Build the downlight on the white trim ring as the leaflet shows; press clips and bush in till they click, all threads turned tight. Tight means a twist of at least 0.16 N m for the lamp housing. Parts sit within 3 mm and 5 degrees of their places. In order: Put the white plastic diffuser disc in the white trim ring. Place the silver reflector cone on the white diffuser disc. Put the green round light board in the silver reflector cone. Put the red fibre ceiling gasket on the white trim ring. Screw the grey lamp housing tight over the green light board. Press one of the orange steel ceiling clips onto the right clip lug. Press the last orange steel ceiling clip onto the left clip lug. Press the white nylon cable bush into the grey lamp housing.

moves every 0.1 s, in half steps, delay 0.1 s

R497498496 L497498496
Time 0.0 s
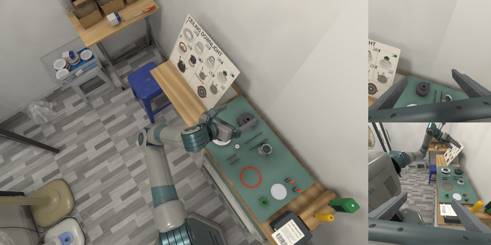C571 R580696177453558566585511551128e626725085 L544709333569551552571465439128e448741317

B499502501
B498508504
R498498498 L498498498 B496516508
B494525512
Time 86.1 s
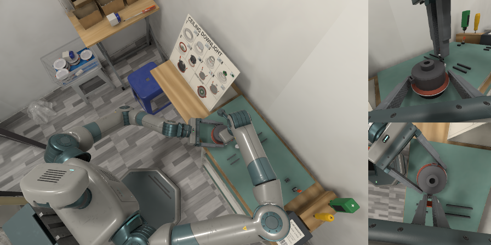C571 R539761318500600499584501554014e553689235 L533773329594533496496500400104e400788365

hold
hold
hold
R498504498
R498512498
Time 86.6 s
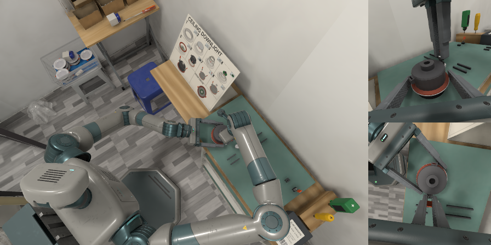C571 R539762318500600499584501554014e553690235 L533773329594533496496500400104e400788365

R498516498
R498516498
R498518500
R498524500
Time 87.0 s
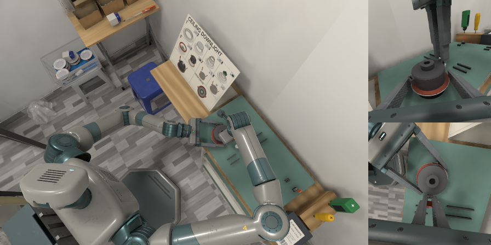C571 R539763318500600499584500554014e553691235 L533773329594533496496500400104e400788365

hold
R498520500
R498512500e499502506
R498504500e498496502
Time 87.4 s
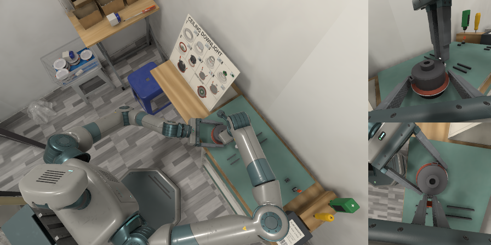C571 R539763318500600499584500554014e553691235 L533773329594533496496501400104e401788365

R498496500500500500500
R498490500
R498488500
hold
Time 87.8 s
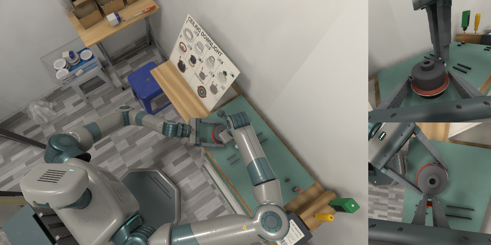C571 R539763318500600499584500554014e553690235 L533773329594533496496500400104e401788365

hold
hold
hold
R498494500500500500515
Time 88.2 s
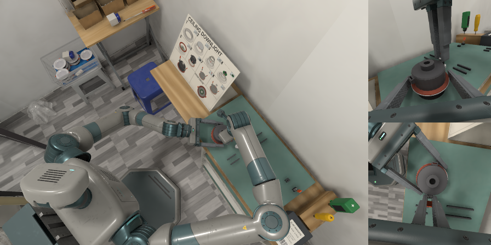C571 R539763318500600499584500554014e553689235 L533772329595532496496500400104e401788365

hold
hold
hold
R496496499
R496478499
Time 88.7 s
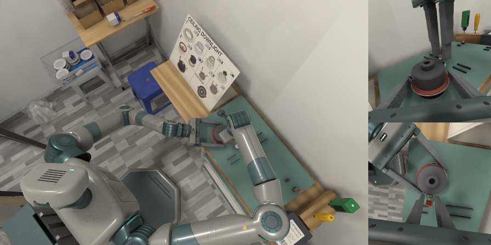C571 R539762318500600499584500554029e553689235 L533773329594533496496500400104e400788365

R499454496
R511432490
R527426477
R555440454
